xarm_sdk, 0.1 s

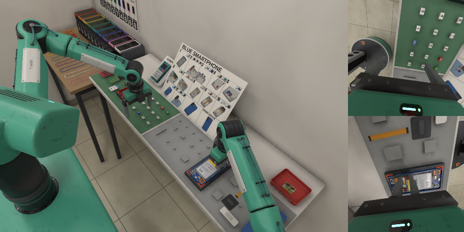R 595 -42 49, 0 1 -100, -100 -1 0, 19. L 486 388 86, 0 0 -100, 100 2 0, 110. Base. Camera 138 -329 839, 43 55 -71, 80 -61 1
right.set_servo_cartesian([595.2, -42.1, 49.2, 179.8, 0.5, -89.3])
right.set_gripper_position(144)
left.set_servo_cartesian([486.1, 388.0, 85.9, -179.8, 0.1, 91.0])
left.set_gripper_position(850)
base.move(0.0, 0.0, 0.0)

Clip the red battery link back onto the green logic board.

right.set_servo_cartesian([597.7, -36.0, 44.2, 180.1, 0.8, -89.3])
right.set_gripper_position(137)
left.set_servo_cartesian([486.1, 387.8, 86.0, -179.8, 0.1, 91.0])
